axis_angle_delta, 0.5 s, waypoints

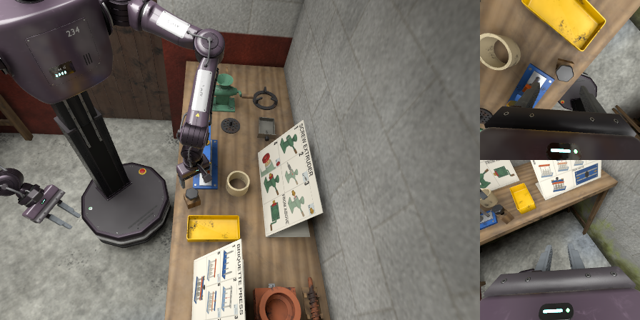R 355 -266 216, 66 26 -71, 38 -93 0, 31. L 493 131 169, 0 0 -100, -24 -97 0, 80. Base. Camera 906 -224 1162, -30 47 -83, 73 67 12

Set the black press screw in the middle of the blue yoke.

right position: 0.0 0.0 0.0; rotation: -0.94 -0.35 -0.01 0.1
left position: 0.3 -1.5 -6.3; rotation: 0.01 -0.02 1.00 21.4
base: 0.0 0.0 0.0
